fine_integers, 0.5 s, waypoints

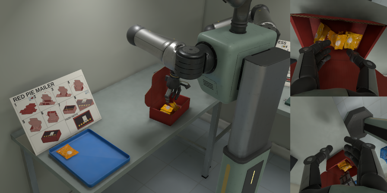R 419 -257 134, -13 10 -99, -97 21 15, 30, tips 0 -25 145, 23 23 147, 0 23 146, -23 23 147. L 430 -3 104, 11 5 -99, -37 93 0, 41, tips 0 30 145, 23 -28 146, 0 -29 146, -23 -29 147. Base. Camera -718 1028 1051, 69 -51 -52, -58 -81 2
41886,-25711,13350,19344,-24128,-2520,3009,0,-2513,14504,2303,2313,14671,0,2267,14646,-2303,2286,14692,43030,-276,10408,-5684,29688,358,4138,0,3046,14482,2303,-2840,14634,0,-2862,14649,-2303,-2871,14662,0,0,0

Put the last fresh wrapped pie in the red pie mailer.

41871,-25719,13354,19337,-24120,-2510,3012,0,-2568,14516,2303,2317,14675,0,2289,14682,-2303,2238,14649,43689,-1321,12511,-5475,29609,190,4187,0,3103,14504,2303,-2873,14640,0,-2869,14640,-2303,-2907,14669,8,3,2
